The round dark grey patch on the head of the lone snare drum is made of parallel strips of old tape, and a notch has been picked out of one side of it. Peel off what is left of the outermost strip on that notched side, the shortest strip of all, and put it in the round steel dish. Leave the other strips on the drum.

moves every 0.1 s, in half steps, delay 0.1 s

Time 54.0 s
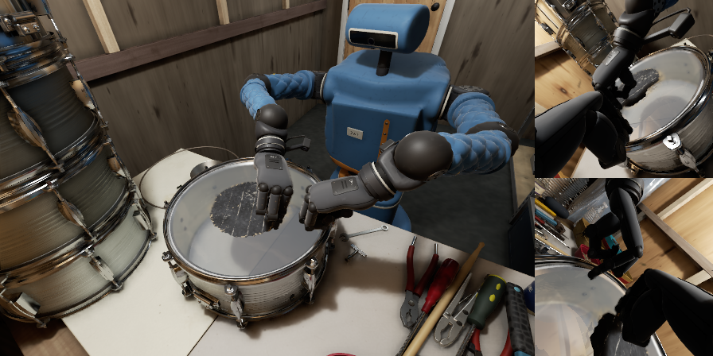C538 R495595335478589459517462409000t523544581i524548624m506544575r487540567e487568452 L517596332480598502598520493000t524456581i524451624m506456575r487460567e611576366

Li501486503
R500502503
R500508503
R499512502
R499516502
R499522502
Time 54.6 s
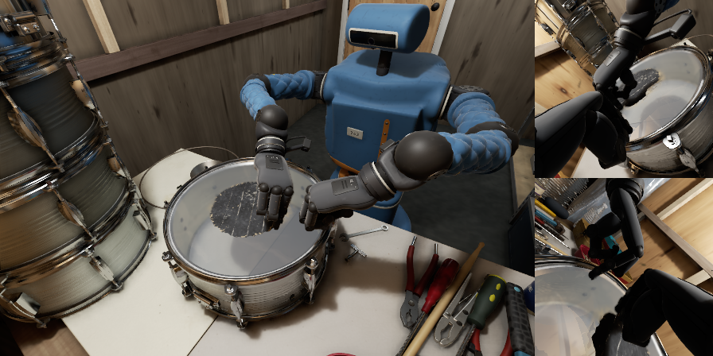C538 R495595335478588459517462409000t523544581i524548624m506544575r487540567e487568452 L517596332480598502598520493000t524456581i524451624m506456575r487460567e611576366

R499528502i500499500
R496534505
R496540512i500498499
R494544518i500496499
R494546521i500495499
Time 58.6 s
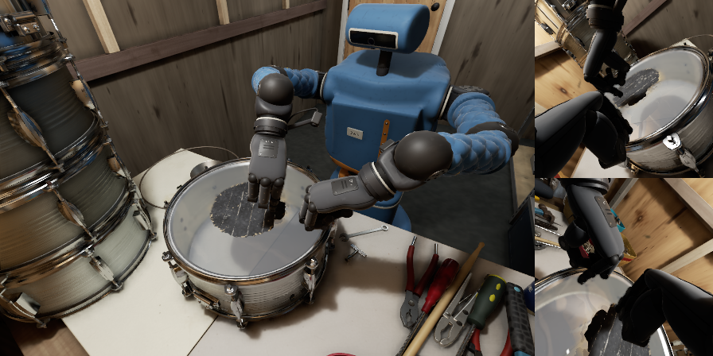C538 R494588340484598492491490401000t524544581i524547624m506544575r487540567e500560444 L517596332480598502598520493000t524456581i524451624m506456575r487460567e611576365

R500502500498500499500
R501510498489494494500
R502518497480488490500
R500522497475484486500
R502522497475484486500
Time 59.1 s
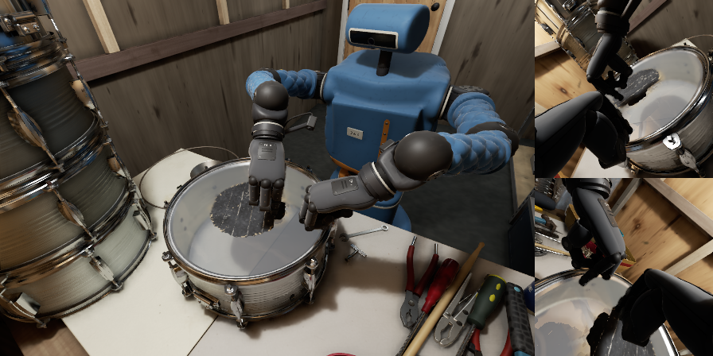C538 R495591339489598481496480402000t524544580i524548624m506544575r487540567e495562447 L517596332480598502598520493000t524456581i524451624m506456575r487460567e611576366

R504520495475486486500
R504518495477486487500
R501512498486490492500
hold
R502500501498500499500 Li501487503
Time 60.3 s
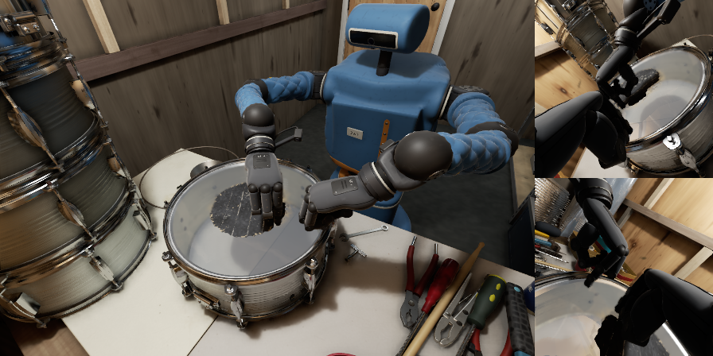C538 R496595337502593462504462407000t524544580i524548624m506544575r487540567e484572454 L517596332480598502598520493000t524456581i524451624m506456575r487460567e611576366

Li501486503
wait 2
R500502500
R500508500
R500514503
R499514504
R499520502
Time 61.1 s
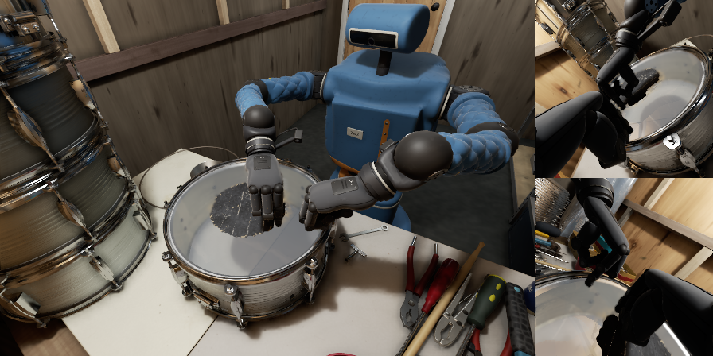C538 R496596337502592462504462408000t524544580i524548624m506544575r487540567e484572453 L517596332480598502598520493000t524456581i524451624m506456575r487460567e611576366

R500526500i500498499
R499530504
R497536513i500498499
R498542519i500494498
R498546522i499491497
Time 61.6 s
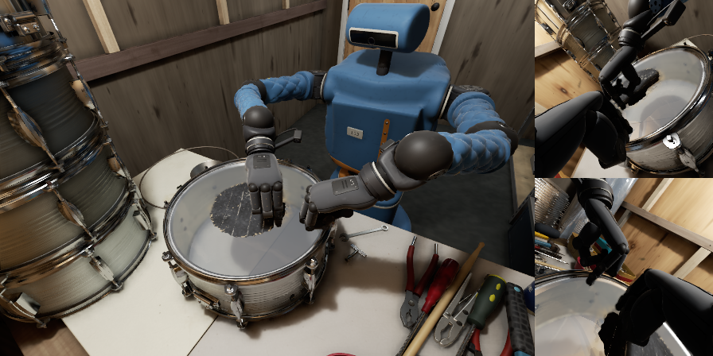C538 R496596338502591459503459409000t524544580i524554626m506544575r487540567e482573455 L517596332480598502598520493000t524456581i524451625m506456575r487460567e611576366

R499546524i499489496
R499548524i499486496
R498548526i499483495
R498550529i498479494
R500550530i497471491
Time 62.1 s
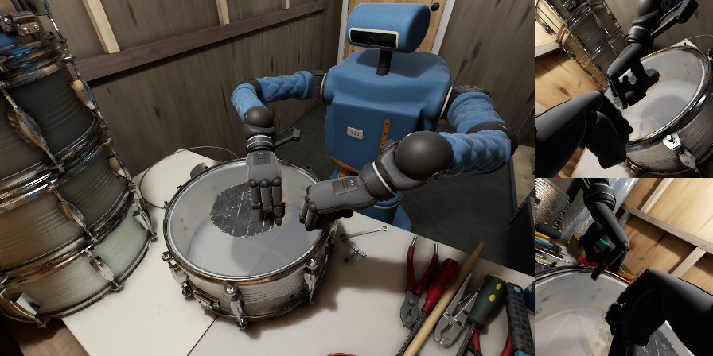C538 R496598343502591458503458409000t524544580i525569628m506544575r487540567e478573460 L517596332480598502598520493000t524456581i524451625m506456575r487460567e611576366

R500550530i497466491 Li501487503
R498550526i497462489
Ri496457487
Ri496452485 Li501488502
Ri496450484
Ri496447481
R499542512i496448482
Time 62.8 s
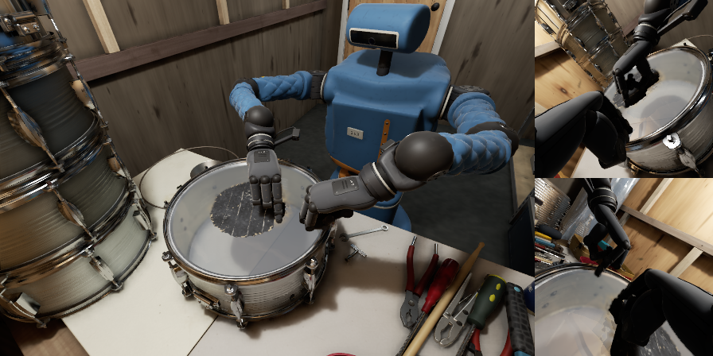C538 R496599346503590457503457410000t524544580i526576629m506544575r487540567e475574464 L517596332480598502598520493000t524456581i524451625m506456575r487460567e611576366

R499538507i495446481
R499532502
R500528497
R500524497i496450480
R498522499i496455481
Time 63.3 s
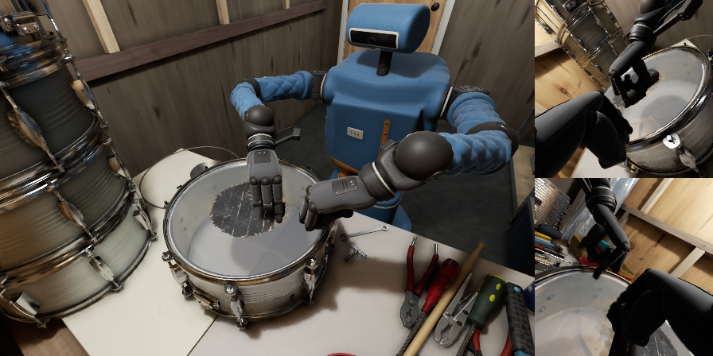C538 R496597344503591458503458409000t524544580i525564628m506544575r487540567e477573462 L517596332480598502598520493000t524456581i524451624m506456575r487460567e611576366

R497520500i497458480
R496516505i497463482
R495514506i497468483
R494510508i498469482
R494506511
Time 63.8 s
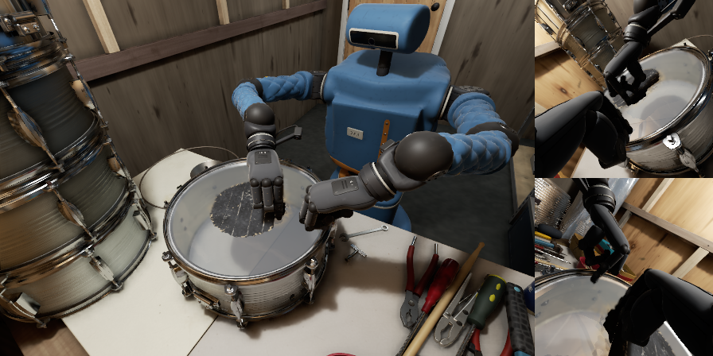C538 R497596342502592460504460408000t524544580i523547624m506544575r487540567e479572459 L517596332480598502598520493000t524456581i524451624m506456575r487460567e611576366

R493502509i498472483
R495498506510502503500i498477484
R499490502519508505500i498478484
R501482498524512506500t500502499i499490494
R501480498526514505500i500503502
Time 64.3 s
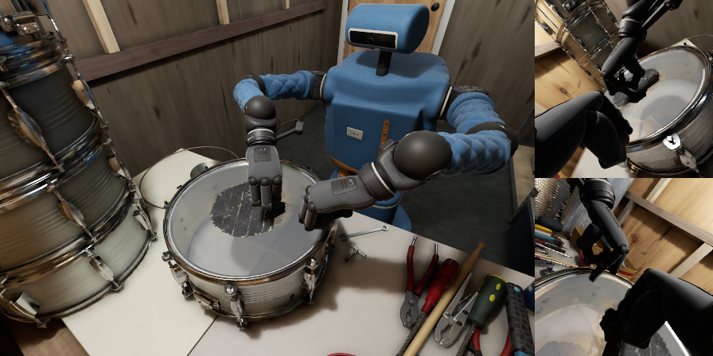C538 R496594343499595470500470405000t523541581i522533617m506544575r487540567e482569457 L517596332480598502598520493000t524456581i524451624m506456575r487460567e611576366

R500480497525514507500i501507504
R501480496525514507500i501507503
R501486498521510506500i500504502
Rt500502499i500502501
R498500503
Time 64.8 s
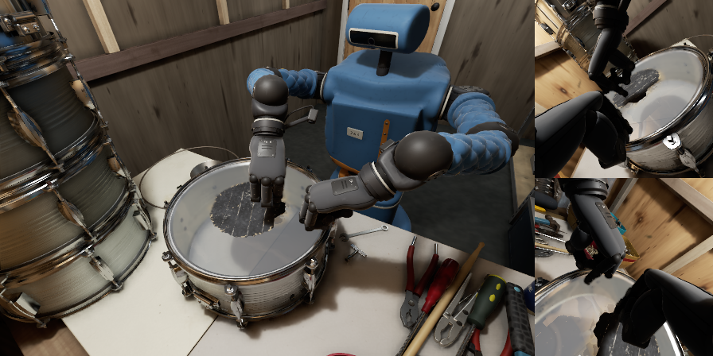C538 R496590342492599492491491401000t523542581i523545623m506544575r487540567e496561447 L517596332480598502598520493000t524456581i524451624m506456575r487460567e611576366

Ri500502501
hold
Rt500501502i500503501
R499500502t499499516i501515504m500501511
Rt497482537i503536505m500514534
Rt494454540i504546501m500537546
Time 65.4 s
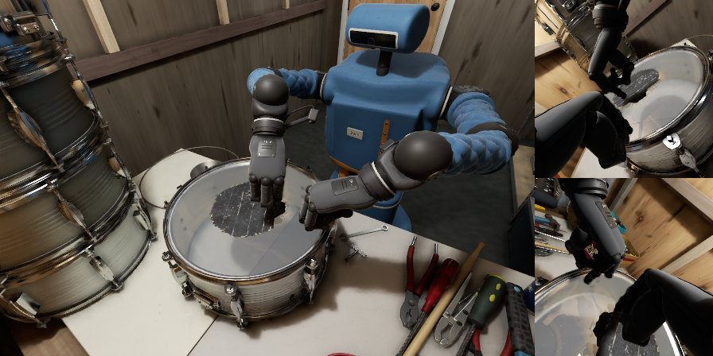C538 R496590342492599491491491401000t523544590i524556626m506544582r487540567e496561446 L517596332480598502598520493000t524456581i524451624m506456575r487460567e611576366

Rt495449525i504541497m500558536
Rt497461506m500544516
Rt499481498i501515496m500529502
Rt500492498m500512499
hold
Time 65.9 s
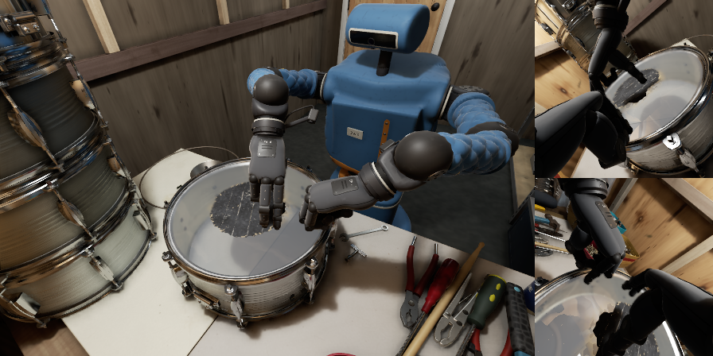C538 R496590342492599491491491401096t517489622i529604624m506603625r487540567e496561446 L517596332480598502598520493000t524456581i524451624m506456575r487460567e611576366

R500500503501502498500t500507501i500497501m500496500
R500502503501504498500t500514502i499490501m500489500
R502502504501504498500t500514502i499489501m500488500
R502502504502506497500i499489500m500488500
R502500504501506496500i499489500m500488500
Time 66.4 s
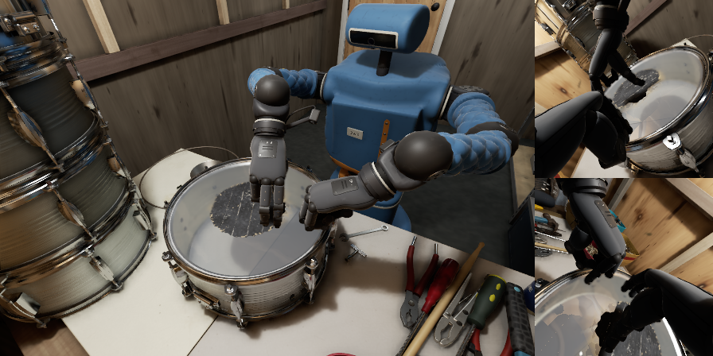C538 R496590343493599493488492401079t517500624i528595625m506595625r487540567e497561446 L517596332480598502598520493000t524456581i524451624m506456575r487460567e611576366

R503502502501506496500i499488500m500488500
R502502504501506498500t500502498i499489500m500488500 Li501487503
R502502504501506498500t500507499i499489500m500489500
R502500504501506496500t500509500i500495500m500495500
R502502504502506497500t500510500i500495500m500496500
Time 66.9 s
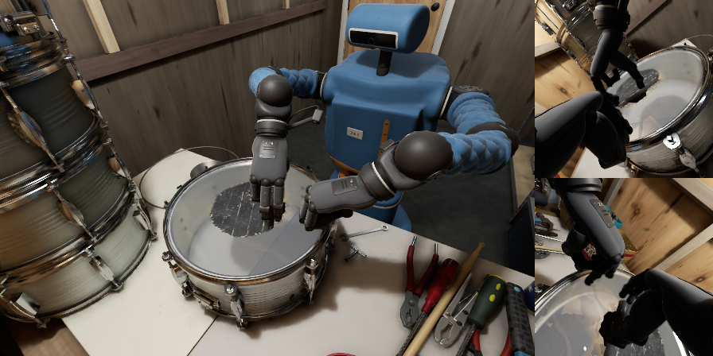C538 R497591343495600494482493402054t517508624i526578625m506577625r487540567e497561446 L517596332480598502598520493000t524456581i524451624m506456575r487460567e611576366

R502502504502506497500t499500500i500499500m500499500
R502502504502506497500t500506499i500494499m500495499r500500499
R500502503502506497500t500501500i500498500m500499500r500501500
R500502503500506497500t500505500
R500502503500506497500t500504500i500499500m500499500
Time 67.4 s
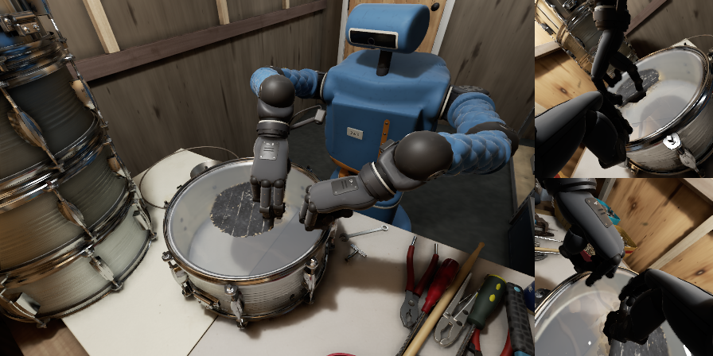C538 R498591344498600496476496403042t517515624i526573625m506573624r487540567e498561445 L517596332480598502598520493000t524456581i524451624m506456575r487460567e611576366

R500508503501504498500t501515498i499493499m500494499r500500498
R502514504501502498500t500502500i500499500m500499500r500499500
R500510503i500503500m500503500
Rt499495501
hold
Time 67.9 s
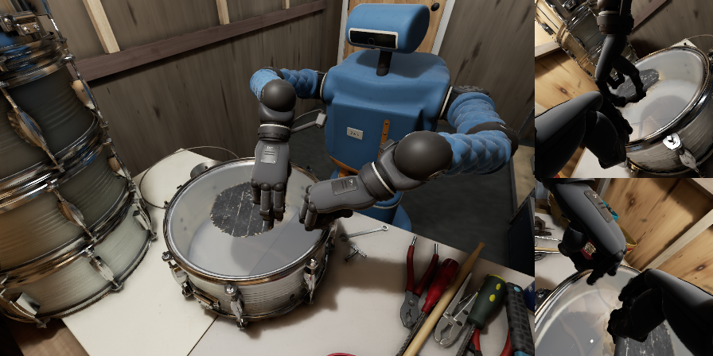C538 R498594344500600497473497404036t517520624i526573625m506573624r487540567e497561446 L517596332480598502598520493000t524456581i524451624m506456575r487460567e611576366

hold
hold
R499506502
R499516502
R498520503
R499520504
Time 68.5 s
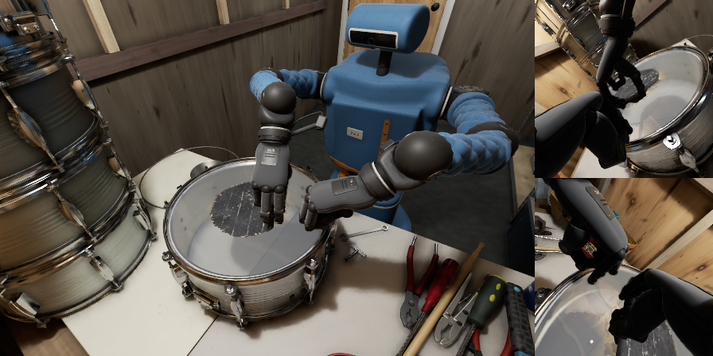C538 R499595344500600496473496404039t517519624i526575624m506575624r487540567e497562446 L517596332480598502598520493000t524456581i524451624m506456575r487460567e611576366

R499524502
R497526500
R497528500
Rt500498500
hold
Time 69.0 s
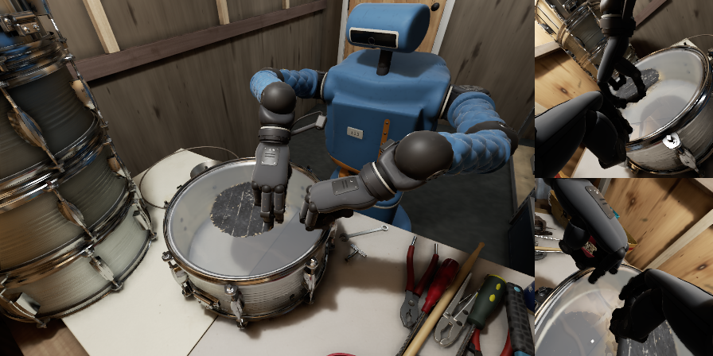C538 R499595344500600497473497404038t517521623i526575624m506575624r487540567e497562446 L517596332480598502598520493000t524456581i524450625m506456575r487460567e611576366

Rt501497500
Rt501497501
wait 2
Rt500502501i500496500m500496500
Rt500503501
Ri500496500m500496500 Li501488502
Rt500503500i500496500m500496500
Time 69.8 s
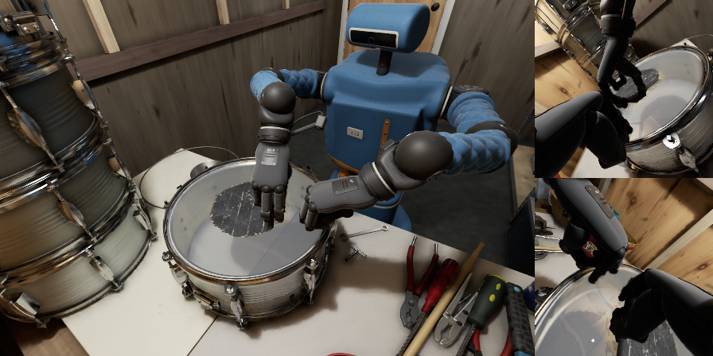C538 R499595344500600497473497404034t516521623i526571624m506571624r487540567e497562445 L517596332480598502598520493000t524456581i524450625m506456575r487460567e611576366

Rt500504500i500496500m500496500
Ri500496500m500496500
Ri500496500m500496500
Ri500496500m500496500
Rt501504500i500496500m500496500
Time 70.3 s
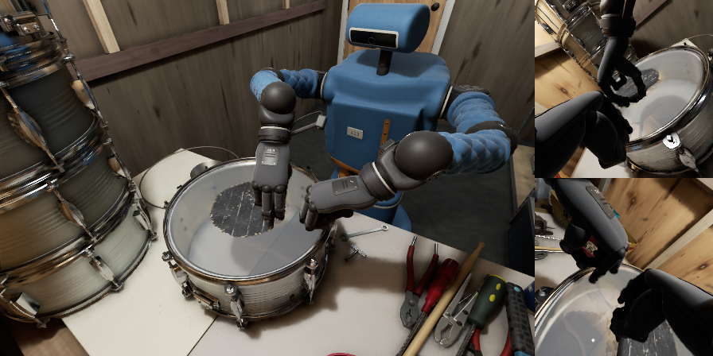C538 R499595344500600497473497404028t516522623i525566624m506566624r487540567e497562445 L517596332480598502598520493000t524456581i524450625m506456575r487460567e611576366

Rt501505500i500496500m500496500 Li501489502
Ri500496500m500495500
Ri500495500m500495500
Rt500501500i500495500m500494499
Ri500495500m500493499
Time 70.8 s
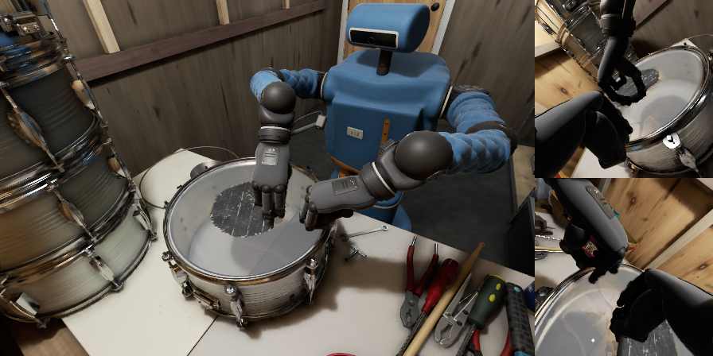C538 R499595344500600497473497404023t516521623i525559625m506562625r487540567e497562445 L517596332480598502598520493000t524456581i524451625m506456575r487460567e611576366

Ri500495500m500498499
R497528500i500495500
Ri499495500
Ri499494499
Rt500503500
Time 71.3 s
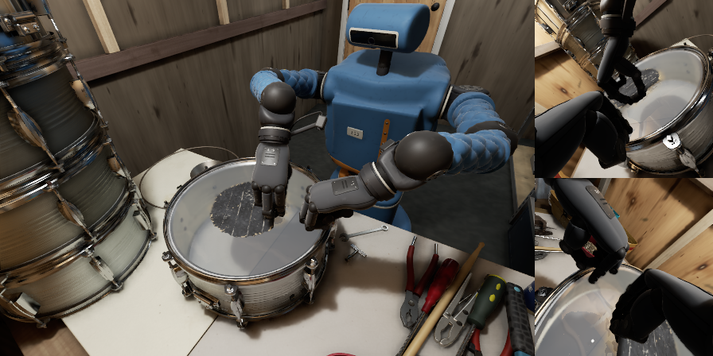C538 R499595344500600497473497404020t516521623i524553625m506562625r487540567e497562445 L517596332480598502598520493000t524456581i524451624m506456575r487460567e611576366

Rt501515498i499493497m500493497r500501499
R497528500t503526493i499488494m500487494r500500497
Rt504535489i499485492m500483492
Rt504532489i499485493m500485493r500500497
Rt503521492i499489496m500492497r500500497
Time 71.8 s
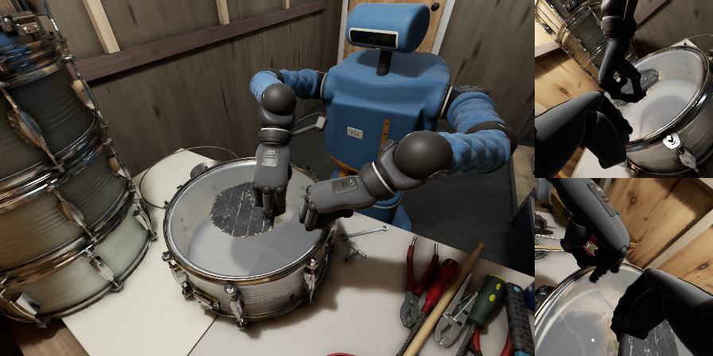C538 R499596344500600497473497404000t517536620i523545622m506548619r487540564e497563446 L517596332480598502598520493000t524456581i524451624m506456575r487460567e611576366

R496524499t504520492i499488495m500496499r500500497
R496526499t504522492i499488494m500496499r500500497
Rt501498504i500504502m500505506r500500505
Rt501500504m500504506 L496534505
Rt501501503m500502505
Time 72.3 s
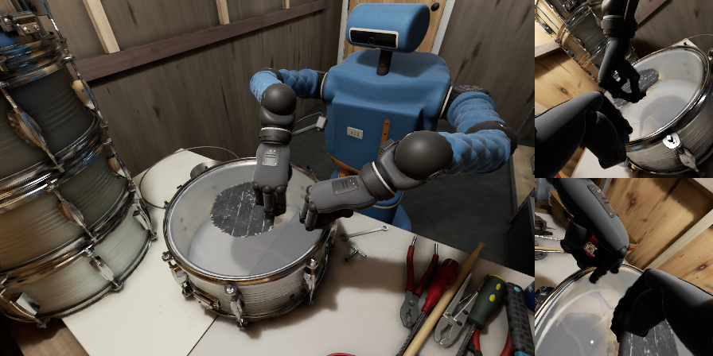C538 R499595344500600496473496404000t516537622i523547624m506547622r487540563e496562446 L517596332480598502598520493000t524456581i524451625m506456575r487460567e611576366

R497532500t501503501m500499501
R497532500t501505500
Rt501506500m500499500
R496530499
R496530499t501507500
R496528499t502510497i500495498m500496498
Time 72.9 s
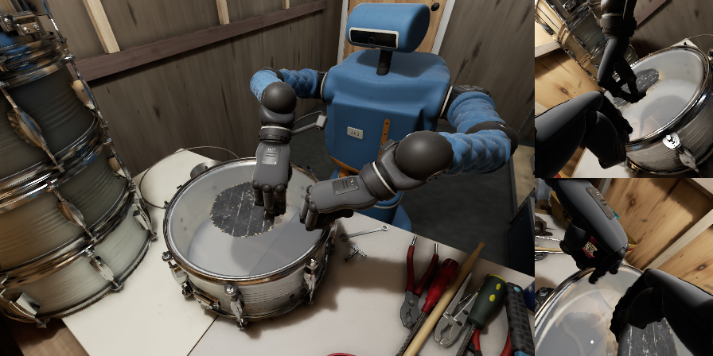C538 R499595344500600496473496404000t516539624i524549624m506549625r487540567e496562446 L517596332480598502598520493000t524456581i524450625m506456575r487460567e611576366

Rt503522491i499489495m500490494r500500498 Li501490502
Rt505533483i499483492m500485490r500500497
Rt506536482i499483492m500485490r500500497
Rr500500497
R497500500500500500500r500500497
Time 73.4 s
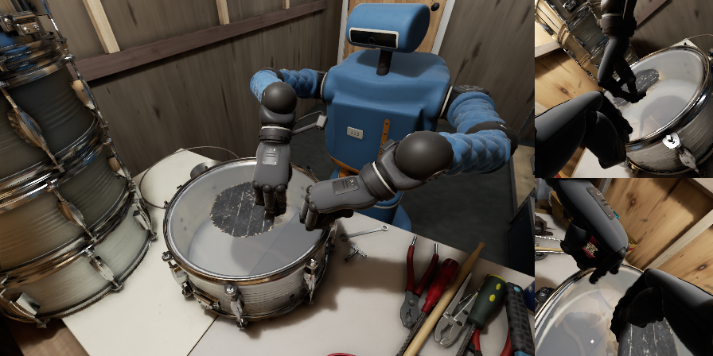C538 R499595344500600496473496404000t515541624i523547624m506546624r487540564e497562446 L517596332480598502598520493000t524456581i524450625m506456575r487460567e611576366

Rr500500497
Rr500500497
R500500503r500500497
hold
Rr500501498
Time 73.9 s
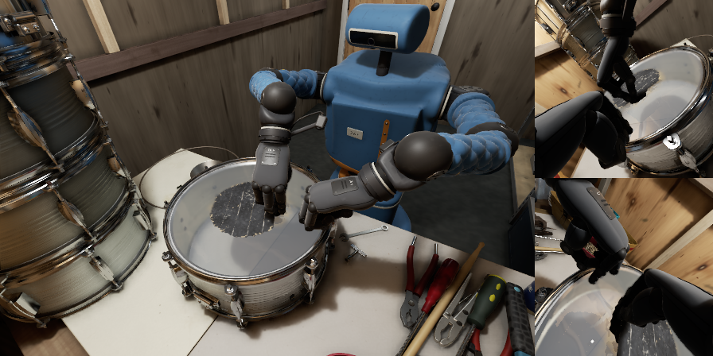C538 R499595344500600496473497404000t515542624i524548624m506546624r487540559e496562446 L517596332480598502598520493000t524456581i524451624m506456575r487460567e611576365

Li501488503
Rr500501499
Rr500501499
Rr500501499 L496534505
Rr500501499
hold
Rt502501500i500503501m500505501r500500502
R499500502t501500500i500504501r500499505
R499492504t503519492i499491496m500493496r500499504
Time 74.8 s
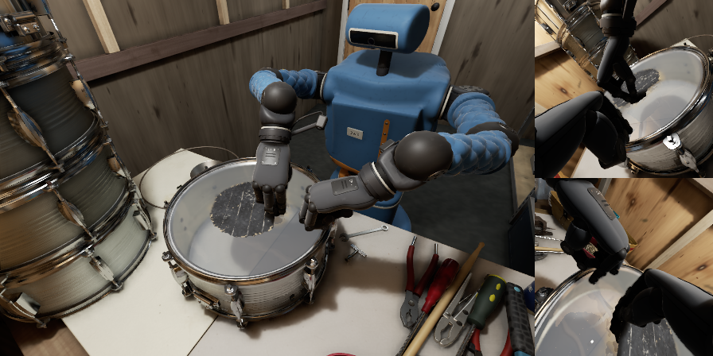C538 R499595344500600496473496404000t515541624i524550625m506549624r487542558e496562446 L517596332480598502598520493000t524456581i524451624m506456575r487460567e611576365

R499484507t505530485i499483492m500485492r500500501
R500478510t505533483i498481491m500483491r500501498
R500478510t506532484i498481491m500484491
Rr500501497
R498498503t502498500i500502500m500504500r500500499
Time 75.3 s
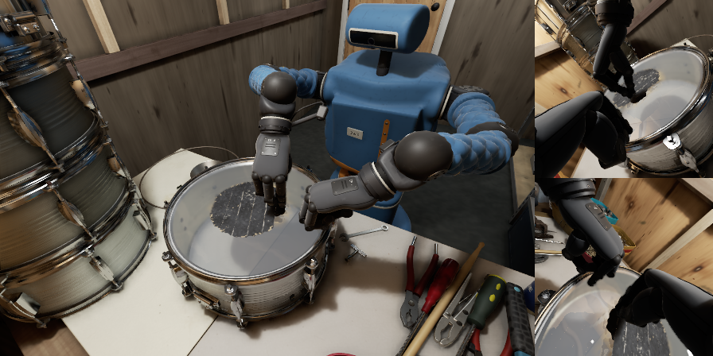C538 R499590346500600496473496404000t515544623i524550625m506548624r487542559e496560447 L517596332480598502598520493000t524456581i524451624m506456575r487460567e611576365

Rt501497500i500503500m500505501r500499503
Rr500498506
Rt501506497i500498499m500499499r500499503
Rt501504499i500498500m500499499r500500499
Rt500501500i500503501m500498499r500500498
Rt500488503i502518504m500492490r500500499
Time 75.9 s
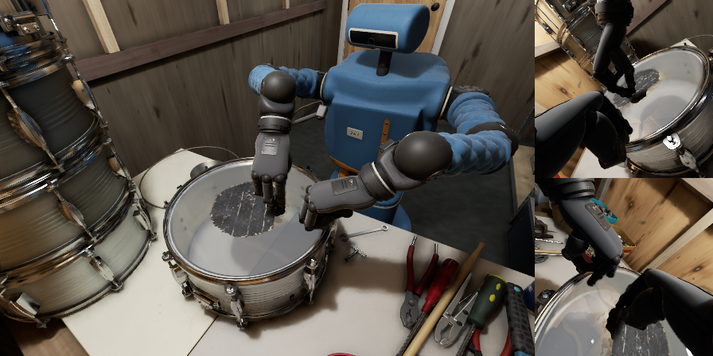C538 R499590346500600496473496404000t516542623i524553625m506551625r487541561e496560447 L517596332480598502598520493000t524456581i524451624m506456575r487460567e611576366

Rt499471503i504538502m500487472r500500502
Rt497455500i504542499m500492458r500499505
Rt501462498i504535495m500500465r500499506
Rt502473496 Li501488503
Rt502484496
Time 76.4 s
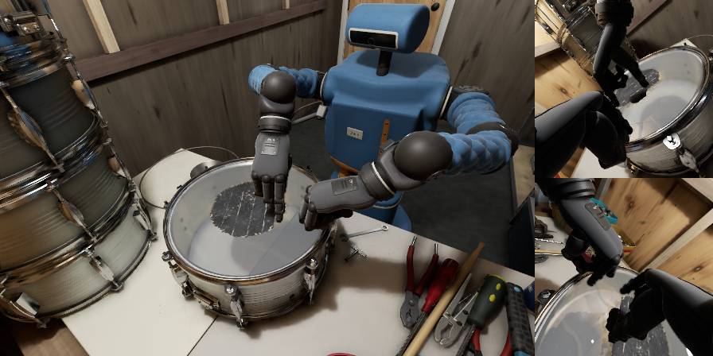C538 R499590346500600496473496404040t514509626i528591628m506539589r487540564e496560447 L517596332480598502598520493000t524456581i524451624m506456575r487460567e611576366

Rm500502496
Rt500496499i500501500m500501497
Rt500509502i499496501
R499500502500498500500t500516501i499490501
R497502500502498501500t500517497i499488501
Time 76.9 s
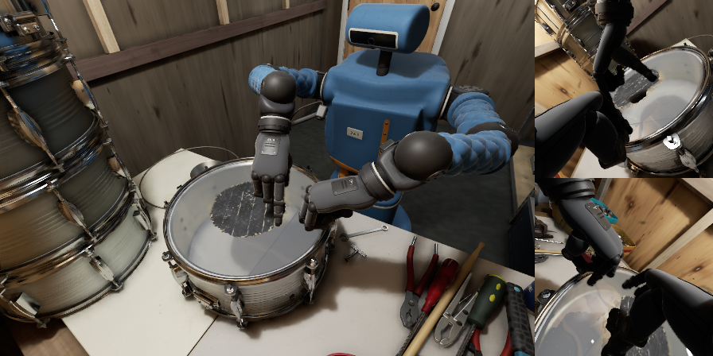C538 R499590346500600496473496404069t517489622i529604624m506544575r487540567e496560447 L517596332480598502598520493000t524456581i524451624m506456575r487460567e611576366

R497502498502498501500t500513492i499488497
R497502498502496501500t500512486i499489492
R497502498502496501500t500512488i499488486
R496502499t500511492i499489487
R497502498502496501500t500510497i499490492
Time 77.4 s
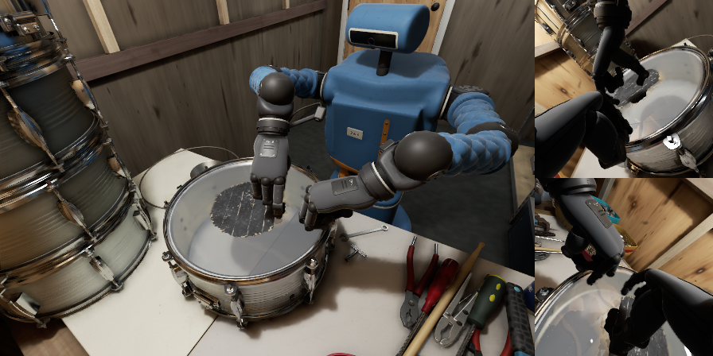C538 R498591345499600498476498403033t517514611i527582617m506544575r487540567e498560446 L517596332480598502598520493000t524456581i524451624m506456575r487460567e611576366

R496502499t500510499i499490497
R497502500500496500500t500504500i499490499
R496502499499496502500i499494500
R494502498500498503500i499495500
R496502499502498501500
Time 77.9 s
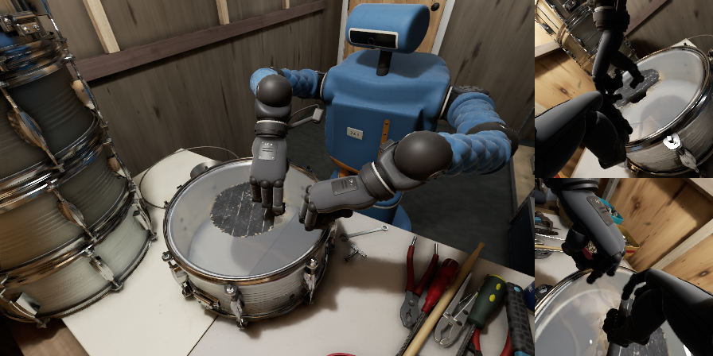C538 R497592344498600498479498402015t517524608i526567609m506544575r487540567e498561445 L517596332480598502598520493000t524456581i524451624m506456575r487460567e611576366

R498502499502496501500t501502500
R497502498502496501500t501504500 Li501488502
R497502498502498501500t501502499i500497499m500500499
R496502499502498501500t500505498i499494498m500500497r500500498
R497504500502496501500t500500499i500499499m500500499r500500501
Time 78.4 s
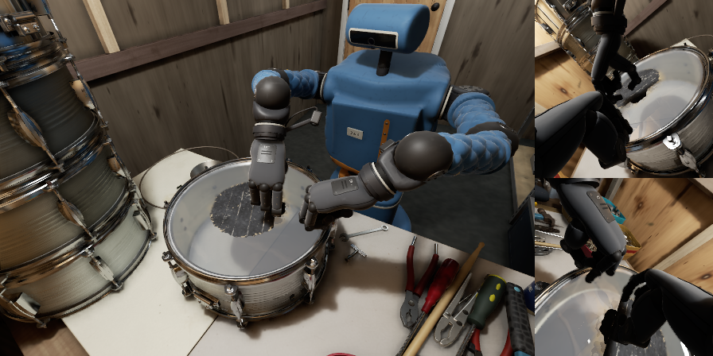C538 R496592343496600500482499402011t518527608i525564609m506544575r487540567e501562443 L517596332480598502598520493000t524456581i524451624m506456575r487460567e611576366

R497504500t499501500i500503500m500500501r500500501
R496502499502498501500t500500501r500500501
R496500499500496503500i500502501 Li501487503
hold
R498500503500500500500
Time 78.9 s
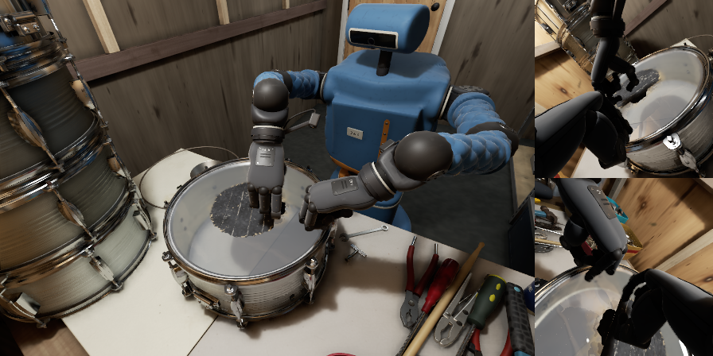C538 R496593342495600501485500401009t517529608i526564608m506544575r487540567e503563441 L517596332480598502598520493000t524456581i524451624m506456575r487460567e611576366

hold
R500500503
hold
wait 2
R499502504
R498514503
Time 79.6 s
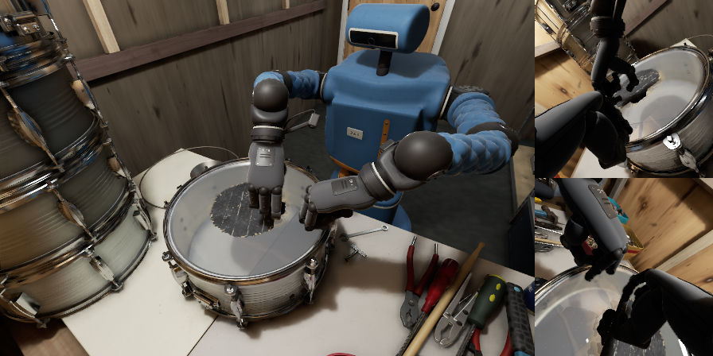C538 R496593342495600501485500401009t517529608i526564609m506544575r487540567e503563441 L517596332480598502598520493000t524456581i524451624m506456575r487460567e611576366

R495526504
R496528505
R498522503
R500516503
R500512503
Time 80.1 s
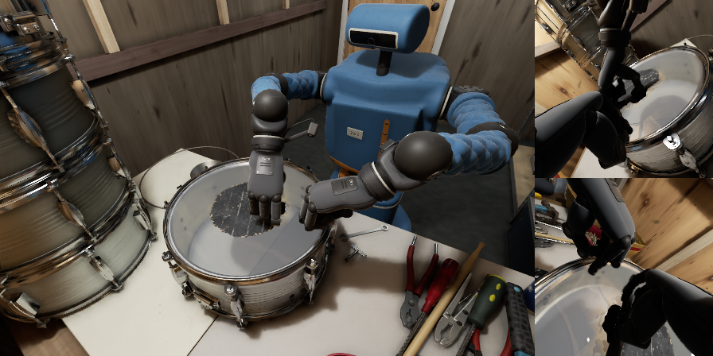C538 R495598343495600501485500401009t517529608i526564609m506544575r487540567e500565442 L517596332480598502598520493000t524456581i524451624m506456575r487460567e611576366

R499514504
R499516502 Li501487503
R499516502t500499501
Li501487503
hold
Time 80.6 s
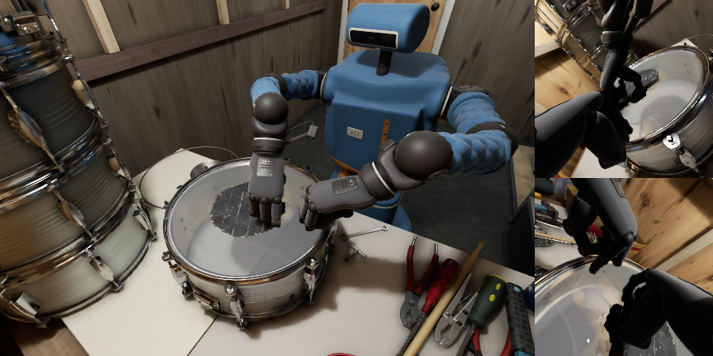C538 R495600343495600500485499401009t517529607i526564608m506544575r487540567e499566443 L517596332480598502598520493000t524456581i524451624m506456575r487460567e611576366

hold
Rt500502501i500498501
Rt500504501i500496501
R499514502
Rt500499501i500496501
R499512502i499496501
hold
Ri499496501
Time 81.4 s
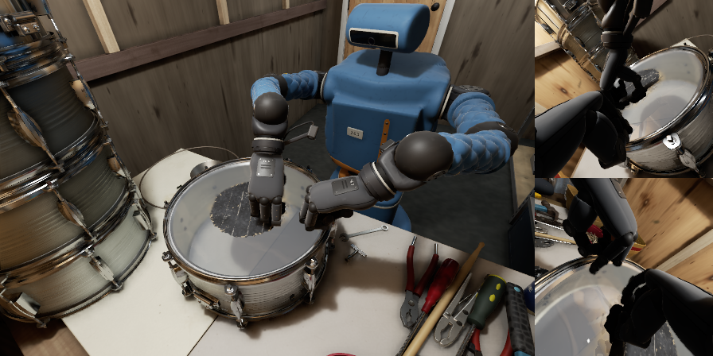C538 R495599342495600500485499401005t517530607i525559608m506544575r487540567e499566443 L517596332480598502598520493000t524456581i524451624m506456575r487460567e611576366

Ri499496501
hold
Ri499496501
Ri499496501
hold
R498512506i500501500
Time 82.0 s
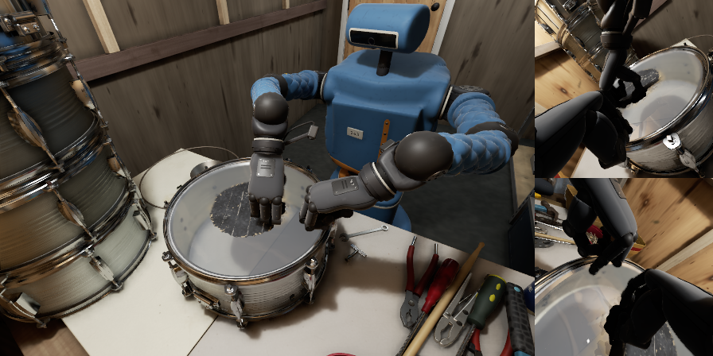C538 R495599342495600500485499401003t517529607i524552609m506544575r487540567e499566443 L517596332480598502598520493000t524456581i524451624m506456575r487460567e611576366

Rt501508498i499494496m500500498r500500498
Rt502515495i499488492m500500497r500500497
Rt503519492i499483489r500500497
Ri499485490m500500497r500500497
Rt502514494m500500497r500500497
R499510504i499485490m500500497r500500497
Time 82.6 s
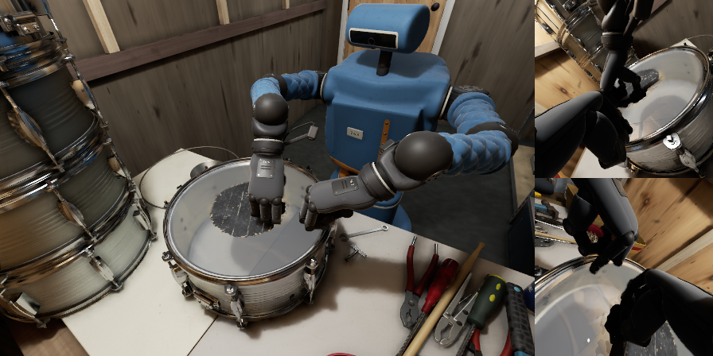C538 R495600342495600500485500401000t518536605i524549606m506544572r487540563e499566443 L517596332480598502598520493000t524456581i524451624m506456575r487460567e611576366

Rt503515493m500500497r500500497
Ri499484489m500500497r500500497
R499512504t503516492m500500497
Ri499484488m500500497r500501498
Rm500500497
